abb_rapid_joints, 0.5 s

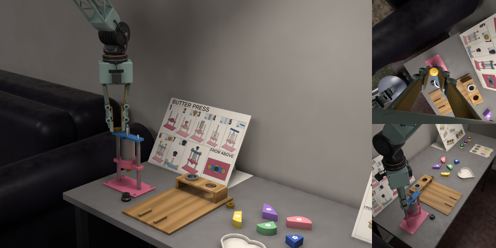R joints -10 47 89 0 44 138, 879 151 1018, 0 -1 -100, 80 -61 0, 29. Torso joints 223. Camera -228 -1145 1539, 72 62 -29, 66 -75 1
MoveAbsJ [-10.2,46.8,89.2,-0.4,44.2,137.7], vmax, fine, tool0;
g_MoveTo 29.3;
Set_torso [223.4];

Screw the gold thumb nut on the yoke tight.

MoveAbsJ [-10.2,46.8,89.1,-0.4,44.3,144.7], vmax, fine, tool0;
g_MoveTo 0.3;
